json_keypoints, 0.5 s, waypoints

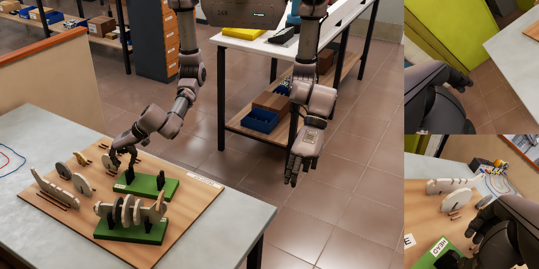R 400 -349 118, 2 -7 -100, 18 -98 7, 29, tips 14 25 124, 23 70 125, 5 69 125, -11 40 64, -27 39 56. L 445 241 231, 5 -1 -100, -96 26 -5, 96, tips 15 12 123, 26 -105 124, 5 -106 125, -11 -40 66, -27 -38 60. Base. Camera 1378 227 983, -79 -23 -56, -26 96 -3
{"right": {"points": [397.3, -340.1, 237.4, 395.8, -324.6, 115.9, 404.5, -372.7, 119.6], "thumb": [14.4, 25.1, 123.8], "index": [22.5, 69.7, 125.3], "middle": [5.0, 68.6, 125.4], "ring": [-11.4, 40.1, 63.7], "little": [-27.4, 39.1, 55.9]}, "left": {"points": [438.8, 242.6, 350.9, 388.6, 256.2, 228.2, 500.5, 226.2, 233.9], "thumb": [15.0, 12.3, 123.0], "index": [25.9, -105.5, 124.4], "middle": [5.0, -106.2, 125.3], "ring": [-11.3, -39.9, 66.5], "little": [-27.1, -37.7, 59.6]}, "base": [0.0, 0.0, 0.000]}

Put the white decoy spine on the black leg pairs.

{"right": {"points": [456.1, -465.1, 258.4, 444.1, -451.8, 137.2, 478.5, -487.7, 140.1], "thumb": [15.4, 24.8, 124.8], "index": [22.7, 69.6, 125.3], "middle": [5.0, 68.6, 125.1], "ring": [-11.4, 40.2, 66.1], "little": [-27.4, 38.1, 59.3]}, "left": {"points": [438.8, 242.0, 350.8, 388.6, 255.6, 228.1, 500.5, 225.6, 233.8], "thumb": [15.0, 11.9, 123.1], "index": [25.9, -105.4, 124.4], "ring": [-11.1, -39.4, 67.3], "little": [-26.9, -37.6, 59.7]}, "base": [-0.1, -0.1, 0.000]}
